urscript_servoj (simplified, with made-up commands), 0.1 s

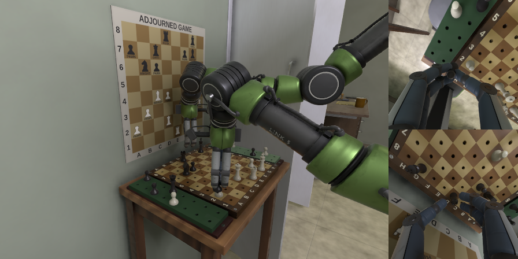R joints -24 39 60 -35 -82 -113, 693 -15 75, 0 4 -100, -73 68 3, 23, tips 0 -21 146, 12 19 146, -12 19 147. L joints -5 1 115 27 -95 130, 475 151 64, -3 11 -99, 46 -88 -11, 0, tips 0 8 143, 12 -11 146, -12 -5 144. Torso joints 609. Base. Camera 263 560 327, 55 -79 -28, -82 -58 0
right: servoj([-0.4129, 0.6833, 1.0453, -0.6039, -1.4286, -1.9780])
right: rq_move(209)
right: set_thumb([0.000, -0.021, 0.146])
right: set_index([0.012, 0.019, 0.146])
right: set_middle([-0.012, 0.019, 0.147])
left: servoj([-0.0877, 0.0194, 2.0104, 0.4786, -1.6587, 2.2645])
left: rq_move(255)
left: set_thumb([0.000, 0.008, 0.143])
left: set_index([0.012, -0.011, 0.146])
left: set_middle([-0.012, -0.005, 0.144])
set_torso([0.609])
set_base([0.000, 0.000, 0.0000])

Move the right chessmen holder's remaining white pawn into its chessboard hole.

right: servoj([-0.3700, 0.5310, 1.3641, -0.5772, -1.5734, -2.1015])
right: rq_move(210)
left: servoj([-0.2093, 0.1459, 1.8979, 0.4326, -1.6232, 2.3696])
left: set_thumb([0.000, 0.005, 0.142])
left: set_index([0.012, -0.004, 0.144])
set_base([0.000, 0.000, 0.0003])
